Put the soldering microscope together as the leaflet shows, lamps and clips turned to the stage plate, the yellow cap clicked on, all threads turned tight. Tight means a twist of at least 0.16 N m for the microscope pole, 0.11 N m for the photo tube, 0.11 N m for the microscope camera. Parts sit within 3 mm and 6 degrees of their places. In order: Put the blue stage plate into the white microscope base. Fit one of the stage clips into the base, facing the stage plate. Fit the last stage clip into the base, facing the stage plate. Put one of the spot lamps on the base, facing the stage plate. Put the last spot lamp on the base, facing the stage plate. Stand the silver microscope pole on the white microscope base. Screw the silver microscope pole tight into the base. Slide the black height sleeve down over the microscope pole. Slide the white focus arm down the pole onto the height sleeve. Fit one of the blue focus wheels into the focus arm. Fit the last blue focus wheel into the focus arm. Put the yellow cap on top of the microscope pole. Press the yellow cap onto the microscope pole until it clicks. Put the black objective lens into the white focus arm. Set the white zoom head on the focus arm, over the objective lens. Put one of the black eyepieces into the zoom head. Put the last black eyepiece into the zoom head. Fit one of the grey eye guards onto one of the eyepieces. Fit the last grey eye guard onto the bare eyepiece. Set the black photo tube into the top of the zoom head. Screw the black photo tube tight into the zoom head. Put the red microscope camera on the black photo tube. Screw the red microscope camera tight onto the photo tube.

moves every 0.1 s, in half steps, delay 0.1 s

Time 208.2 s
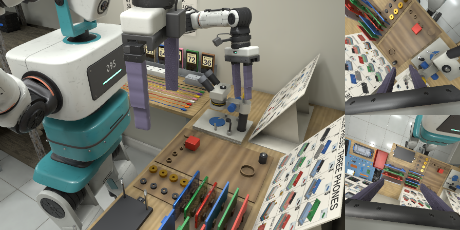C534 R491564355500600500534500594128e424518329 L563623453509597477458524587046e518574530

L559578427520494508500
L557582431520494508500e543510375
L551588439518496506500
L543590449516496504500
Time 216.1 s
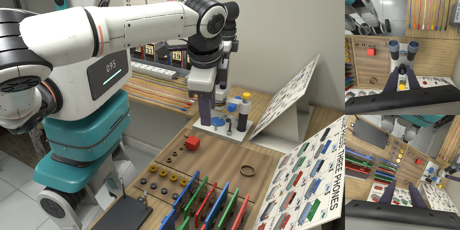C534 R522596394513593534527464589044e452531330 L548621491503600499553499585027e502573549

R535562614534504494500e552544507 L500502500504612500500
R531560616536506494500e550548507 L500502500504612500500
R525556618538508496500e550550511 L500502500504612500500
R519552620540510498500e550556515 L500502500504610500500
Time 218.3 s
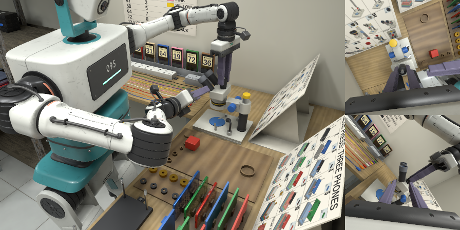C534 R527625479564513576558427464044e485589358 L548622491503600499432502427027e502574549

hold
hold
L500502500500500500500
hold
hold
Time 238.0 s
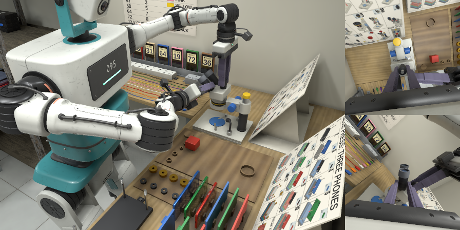C534 R535627492565514575558427463030e487590371 L548623491503600499443501418027e502574549

hold
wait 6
R500500500500498500514 L500500500500502500531
hold
hold
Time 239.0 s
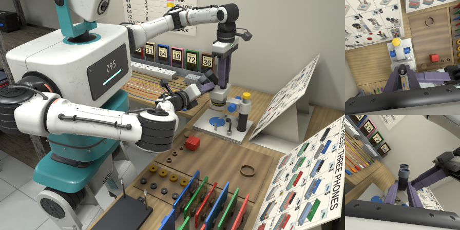C534 R535627492565513575558427463030e487590371 L548623491503600499442501419037e502574550

hold
hold
hold
R494500494 L500492500
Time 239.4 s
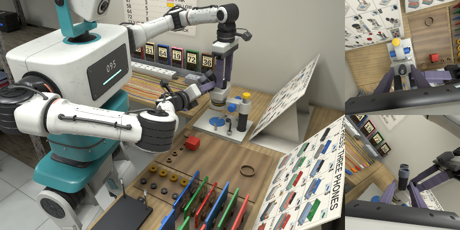C534 R535627492564513575558427463044e487590371 L548623491503600499441501419058e502574550

R488500480 L500478500
R478500462 L498458500500494500500
R467498442 L496440498500480500500
R461496420 L488442488500464502500
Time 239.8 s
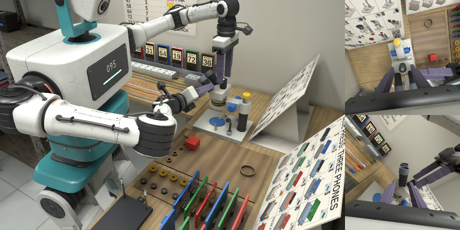C534 R530627484564514575558427464044e486590363 L548615491504600499447501415058e503572548

R465492400 L478460476500450502500
R471486390 L468488462498436502500e510484488
R473482384 L461514454498422500500
R473482384 L461530452498414502500
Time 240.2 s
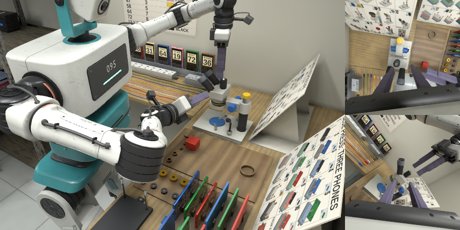C534 R523624461564514575558427464044e479586340 L541611483503600499491500400058e506570546

R475482382 L463538454498410502500
R475484384 L465542456498408502500
R477484390 L466542458498408502500
R479486406e405486421 L468544460498408502500e512502490
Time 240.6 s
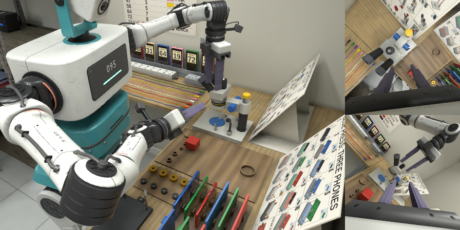C534 R517620436564513575558427463044e460582317 L533620474502600500555499417058e509571543

R483490424 L470544462498408502500
R489492442 L472544464498408502500
R491494456 L472546464498408502500
R494496474 L472548464498408500500
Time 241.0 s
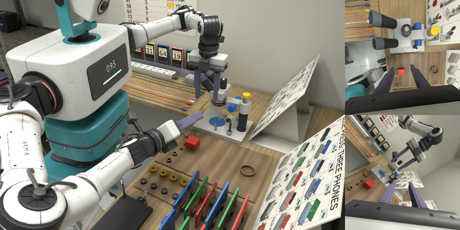C534 R514618422564514575558427464044e444581307 L527630466501600500596499471058e512572539

R498500490 L472548464498408500500e518506478
R500500498 L472552466498410502500e518508476
L472556466498410502500e520512470
L474558466500410502500
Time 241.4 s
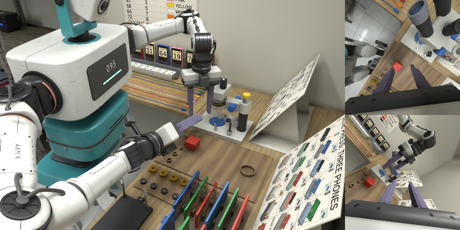C534 R514618421564514576558427464044e442582306 L521641458501600500593499537058e517574533

L476558468500414502500
L480560474498426500500
L486556484498440500500
L492546492500460500500
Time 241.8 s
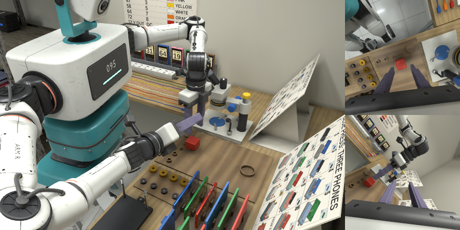C534 R514618421564513575558427464044e442582306 L516654453500600500559500581058e520580527

L498534496
L500522500
L500510500498500500500
hold
